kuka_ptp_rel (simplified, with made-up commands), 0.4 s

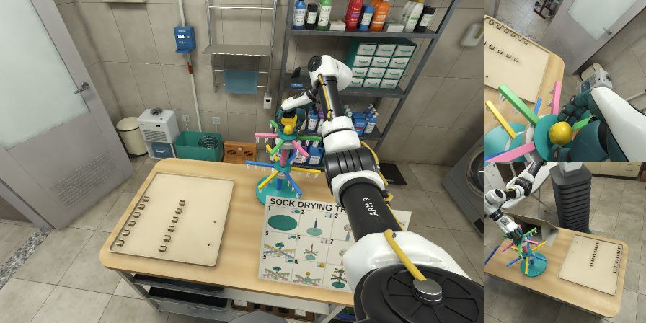R joints 57 43 57 57 -98 -52, 545 -518 362, 0 0 -100, 79 61 0, 32, tips 14 23 124, 24 70 125, 6 70 125, -10 40 66, -22 39 59. Torso joints 440. Base. Head -30 42. Camera 65 -48 790, 64 -37 -67, -50 -87 0

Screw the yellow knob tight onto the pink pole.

PTP_REL {A1 -2.35, A2 0.69, A3 3.39, A4 0.87, A5 1.24, A6 3.20}
GRIP(11.6)
SET_thumb({thumb_x 1.2, thumb_y 6.7, thumb_z -0.8})
SET_index({index_x -0.9, index_y -5.1, index_z -0.8})
SET_middle({middle_x 0.0, middle_y -4.7, middle_z -0.9})
